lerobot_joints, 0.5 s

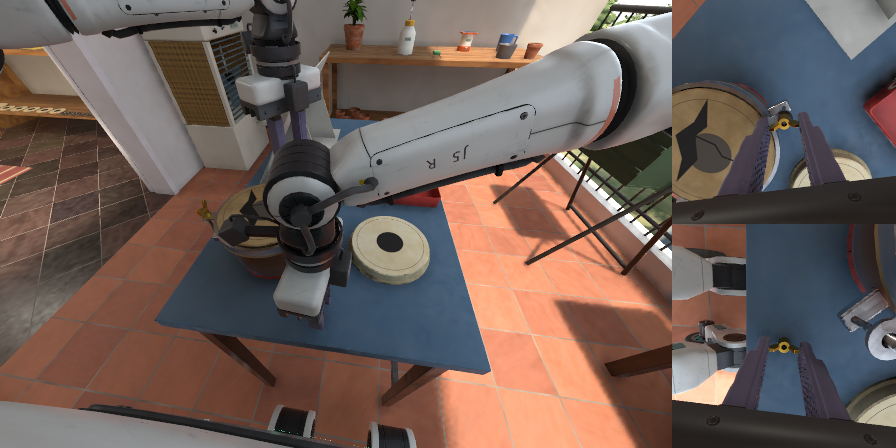R joints 114 0 -104 107 -70 70 15, 303 61 29, 0 0 -100, 100 -8 0, 33. L joints 120 23 -111 72 -62 91 -79, 534 152 154, 0 0 -100, 83 -55 0, 33. Torso joints 215. Base. Head 8 46. Camera 150 11 405, 69 10 -72, 14 -99 0
{"right_j1.pos": 114.3, "right_j2.pos": 0.3, "right_j3.pos": -104.4, "right_j4.pos": 106.9, "right_j5.pos": -69.5, "right_j6.pos": 70.4, "right_j7.pos": 14.7, "right_grip.pos": 26, "left_j1.pos": 119.7, "left_j2.pos": 23.5, "left_j3.pos": -110.8, "left_j4.pos": 72.4, "left_j5.pos": -61.9, "left_j6.pos": 91.2, "left_j7.pos": -79.5, "left_grip.pos": 26, "t1.pos": 214.7, "forward.pos": 0.0, "left.pos": 0.0, "turn_left.pos": 0.0, "pan.pos": 8.0, "tilt.pos": 46.0}

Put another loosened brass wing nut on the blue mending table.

{"right_j1.pos": 114.1, "right_j2.pos": 0.2, "right_j3.pos": -104.6, "right_j4.pos": 106.9, "right_j5.pos": -69.7, "right_j6.pos": 70.3, "right_j7.pos": 14.7, "right_grip.pos": 18, "left_j1.pos": 123.1, "left_j2.pos": 22.1, "left_j3.pos": -117.1, "left_j4.pos": 72.4, "left_j5.pos": -57.0, "left_j6.pos": 88.0, "left_j7.pos": -32.0, "left_grip.pos": 0, "t1.pos": 215.9, "forward.pos": -0.2, "left.pos": 0.0, "turn_left.pos": 0.0, "pan.pos": 8.1, "tilt.pos": 46.0}
